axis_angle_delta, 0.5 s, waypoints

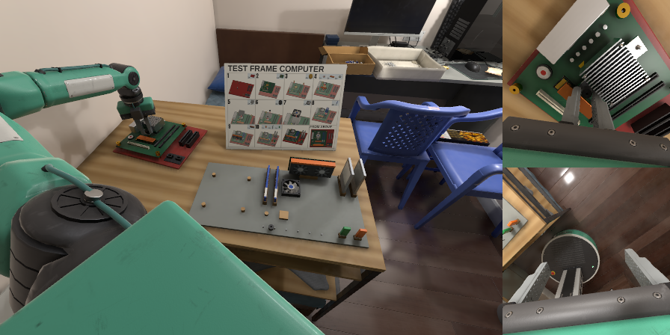R 442 -235 283, 0 0 -100, 0 -100 0, 110. L 372 791 58, 0 1 -100, 85 -53 -1, 17. Base. Head 40 47. Camera 115 53 573, 52 44 -73, 64 -77 0

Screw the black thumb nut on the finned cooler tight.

right position: 0.0 0.0 0.0; rotation: 0.56 -0.81 0.18 0.1
left position: -0.2 0.0 0.0; rotation: -0.01 0.01 -1.00 8.3; gripper: 1.0
